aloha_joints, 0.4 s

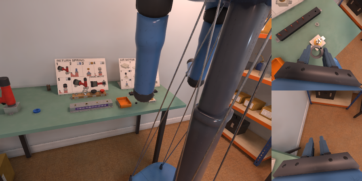R joints 53 2 101 -16 -77 -147, 313 -617 140, 4 -49 -87, -100 -9 0, 22. L joints -44 7 89 13 -67 155, 416 -171 115, 21 -49 -85, -92 -39 0, 41. Torso joints 779. Base. Camera -294 581 603, 68 -59 -43, -62 -78 8
[-0.766, 0.123, 1.555, 0.225, -1.166, 2.700, 0.44, 0.916, 0.033, 1.756, -0.277, -1.348, -2.573, 0.23, 0.779, 0.000, 0.000, 0.000]

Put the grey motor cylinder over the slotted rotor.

[-0.795, 0.185, 1.474, 0.212, -1.140, 2.727, 0.33, 0.917, 0.034, 1.755, -0.277, -1.348, -2.573, 0.23, 0.779, 0.000, 0.000, 0.000]
